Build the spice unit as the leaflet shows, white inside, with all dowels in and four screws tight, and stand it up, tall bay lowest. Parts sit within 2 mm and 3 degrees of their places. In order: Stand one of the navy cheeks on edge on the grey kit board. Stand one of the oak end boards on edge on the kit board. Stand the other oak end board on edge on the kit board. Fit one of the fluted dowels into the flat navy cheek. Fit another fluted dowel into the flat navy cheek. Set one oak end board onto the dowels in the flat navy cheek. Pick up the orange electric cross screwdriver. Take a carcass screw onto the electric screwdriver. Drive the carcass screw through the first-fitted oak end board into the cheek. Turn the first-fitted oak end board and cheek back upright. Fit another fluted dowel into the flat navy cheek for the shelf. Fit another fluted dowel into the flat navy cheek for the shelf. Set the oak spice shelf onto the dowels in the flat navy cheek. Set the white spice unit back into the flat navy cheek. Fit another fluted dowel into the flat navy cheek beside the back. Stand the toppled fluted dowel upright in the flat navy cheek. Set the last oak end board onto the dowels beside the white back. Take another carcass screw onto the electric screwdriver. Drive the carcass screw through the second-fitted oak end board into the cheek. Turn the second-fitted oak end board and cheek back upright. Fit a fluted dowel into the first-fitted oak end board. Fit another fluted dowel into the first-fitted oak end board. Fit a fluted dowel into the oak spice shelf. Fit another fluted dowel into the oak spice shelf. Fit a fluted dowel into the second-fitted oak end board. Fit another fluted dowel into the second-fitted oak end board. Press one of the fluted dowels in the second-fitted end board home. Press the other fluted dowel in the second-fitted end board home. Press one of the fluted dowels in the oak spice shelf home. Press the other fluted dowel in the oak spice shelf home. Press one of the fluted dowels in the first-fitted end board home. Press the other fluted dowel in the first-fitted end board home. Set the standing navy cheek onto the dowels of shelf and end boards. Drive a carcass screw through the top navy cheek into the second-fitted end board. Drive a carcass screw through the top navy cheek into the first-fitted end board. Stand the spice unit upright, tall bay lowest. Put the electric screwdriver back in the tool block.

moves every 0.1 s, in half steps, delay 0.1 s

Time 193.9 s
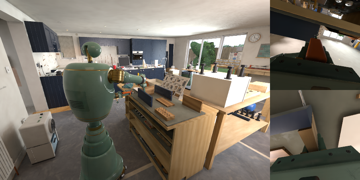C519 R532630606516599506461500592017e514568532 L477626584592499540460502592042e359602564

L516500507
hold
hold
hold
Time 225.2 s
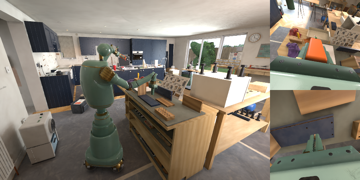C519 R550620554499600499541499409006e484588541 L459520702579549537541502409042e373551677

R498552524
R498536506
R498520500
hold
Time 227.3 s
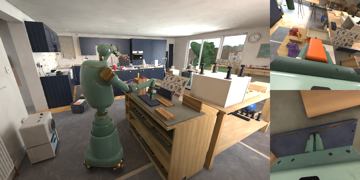C519 R550638561499600500541500409020e484595535 L459520702579549537541502409042e373551677

hold
R498498500
R500482500e504494498
R500464496e508490501
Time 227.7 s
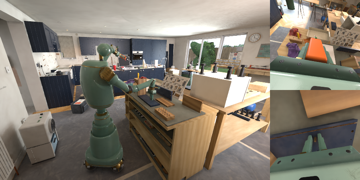C519 R550638561500600500541500409019e484595535 L459520702579549537541502409042e373551677

R503454482e507488509
R509450465
R521456429
R531462396
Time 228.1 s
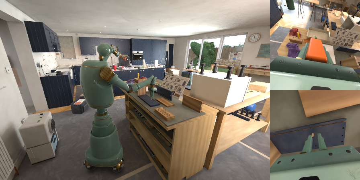C519 R550630558500600500541500409019e485593536 L459520702579549537541502409042e373551677

R537468378
R537472374
R537490374
R537508374
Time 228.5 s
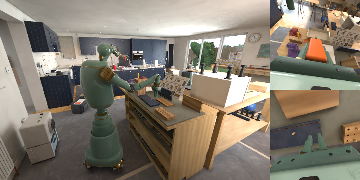C519 R558620533500600500541500409019e491591532 L459520702579549537541502409042e373551677

R537522374e539504433
R537530376
R532528392
R524524412
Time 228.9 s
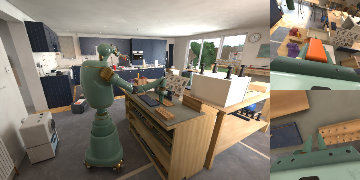C519 R566623506499600500541500409019e499592517 L459520702579549537541502409042e373551677

R514514449
R503506484
hold
hold
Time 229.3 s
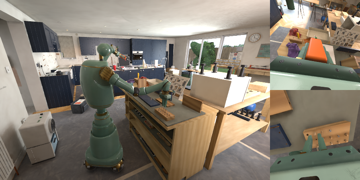C519 R570626494500600500541500409019e502592508 L459520702579549537541503409042e373551677

R500512500
R500522500
R500532500500500502500
R498536502
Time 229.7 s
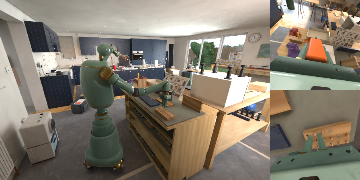C519 R570627494500600500541500409019e502593507 L459520702579549537541503409042e373551677

R498528502
R498520500
hold
R500506498500500498481
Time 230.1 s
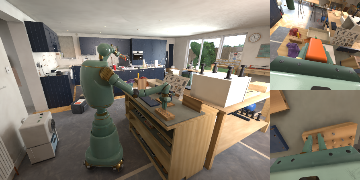C519 R570633494499600499541500409019e501595505 L459520702579549537541502409042e373551677

hold
hold
hold
hold
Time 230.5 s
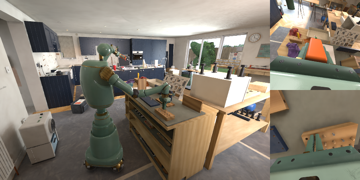C519 R570633494500600499541500409006e500595505 L459520702579549537541502409042e373551677

Re500506478
Re501510460
Re501510454
Re502506450
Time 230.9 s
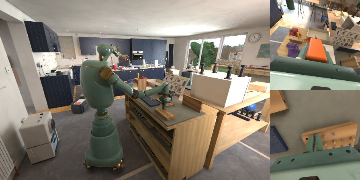C519 R570633494500600499541499409006e500597500 L459520702579549537541502409042e373551677

Re502502448
Re504498446
Re504494442
Re506488440
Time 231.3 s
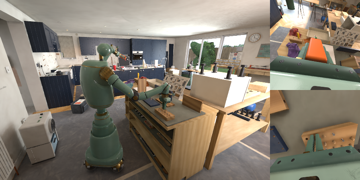C519 R570633494500600499541499409006e500597489 L459520702579549537541502409042e373551677

R498504500e506482440
Re508476442
Re510472445
Re512468449
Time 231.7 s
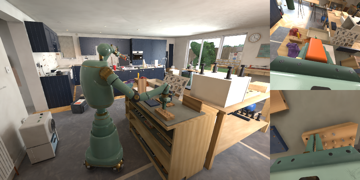C519 R570633494500600499541499409006e502594477 L459520702579549537541502409042e373551676

Re511464453
Re513460459
R498504498e513460463
R498504498500500502500e512462471
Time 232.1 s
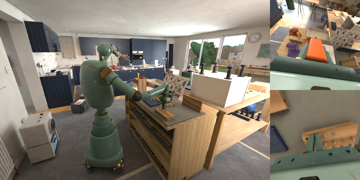C519 R570633494500600499541499409006e504586467 L459520702579549537541502409042e373551676

R498496498e509474483
R498484500e505484490
R496462506
R489446517
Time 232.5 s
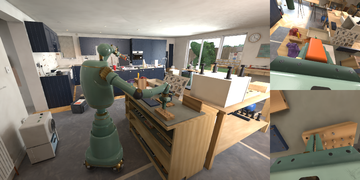C519 R569631494499600499541499409006e506580462 L459520702579549537541502409042e373551677

R475438538
R464440562
R450454587
R441474602
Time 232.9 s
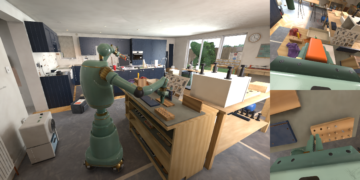C519 R565618502500600499541499409006e507575461 L459520702579549537541503409042e373551677

R436490608
R434498614
R434506614
R434516612
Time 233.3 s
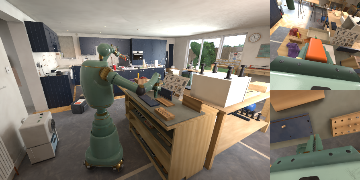C519 R552614526499600499541499409006e511574469 L459520702579549537541503409042e373551677

R441532602e503524566
R448546589e493536566
R459558565
R473560542
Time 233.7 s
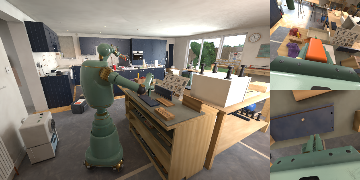C519 R539620548499600499541499409006e512578484 L459520702579549537541502409042e373551677

R486548523502498498500
R496530506
R498516498
R500506498
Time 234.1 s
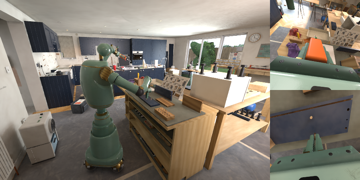C519 R535630554499600499542500409006e509584488 L459520702579549537541502409042e373551677

hold
hold
R498508498
R498512498
R496514498
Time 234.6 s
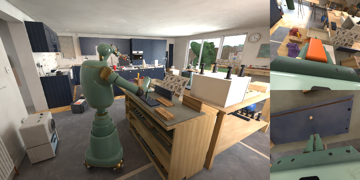C519 R535631554499600500542500409006e509585488 L459520702579549537541502409042e373551677

R496516498
R498518500
R498518500
R498520500
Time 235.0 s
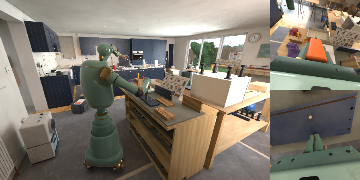C519 R535634554499600499542500409006e508586488 L459520702579549537541502409042e373551677

R500520498
R500520498
R500522498
R500522498
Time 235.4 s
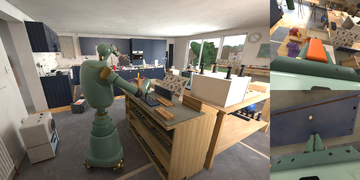C519 R535636554500600500542500409006e507587488 L459520702579549537541502409042e373551676

R500518498500500500514
R500518498500500500513
hold
hold
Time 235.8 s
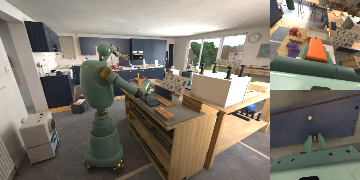C519 R535638554499600500542500409020e507588488 L459520702579549537541502409042e373551677

R498500500
R498484500
R500464498
R500456498
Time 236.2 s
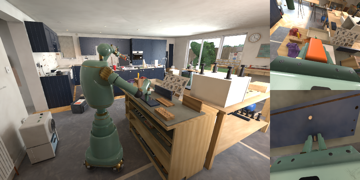C519 R534636554499600500542500409019e507588488 L459520702579549537541502409042e373551677

R498460498
R500476498
hold
hold
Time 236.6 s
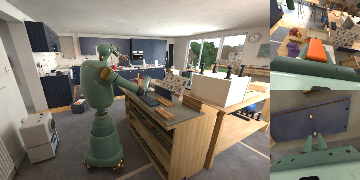C519 R535628554500600500542500409019e510583487 L459520702579549537541502409042e373551677

R498504500
R500504498500502500540e498506504
R509504493500514500540
R521506483500530500540
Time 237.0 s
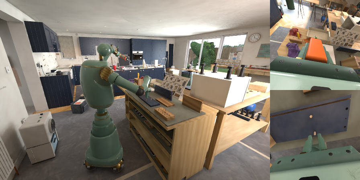C519 R535628554499600500541500409019e510583488 L459520702579549537541502409042e373551677

R540510469500554500540
R553512456500574500540
R564512448500586500513
R568512447500590500500e503492484
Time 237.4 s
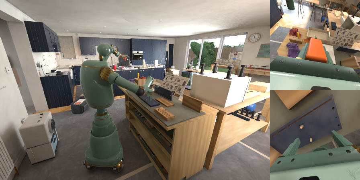C519 R543629548499600500504500400108e511582484 L459520702579549537541502409042e373551677

R568512447500590498500e503494490
R568514449500590498500
R564512450500586498500
R560512452500580498500
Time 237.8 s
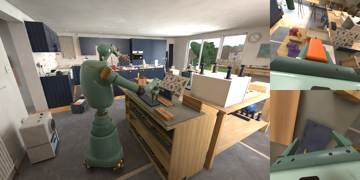C519 R558631537499600500439499421110e511579482 L459520702579549537541502409042e373551677

R545508463500560498500
R530506476500540498500
R515504489498520498500
hold
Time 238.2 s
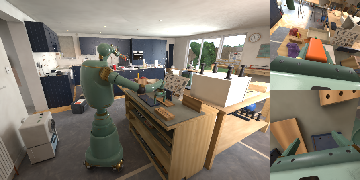C519 R568633528499600500410499457110e513577482 L459520702579549537541503409042e373551677

hold
hold
R498504498
B503501500
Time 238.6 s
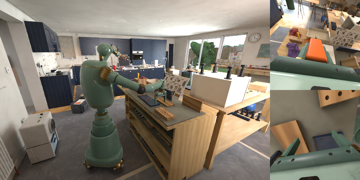C519 R568633528500600499408500460110e513577483 L459520702579549537541503409042e373551677

B507503500
B512505500
B516507500
B520509500
